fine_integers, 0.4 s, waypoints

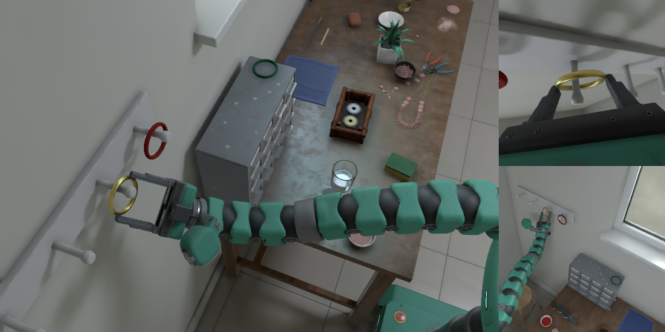R 920 291 1330, 74 34 58, -1 86 -51, 78. Camera 534 576 2069, 23 -50 -84, -92 -38 -2
91957,29060,132969,-5022,8138,-2151,7767

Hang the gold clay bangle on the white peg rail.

91986,29031,132930,-5064,8207,-2155,9034
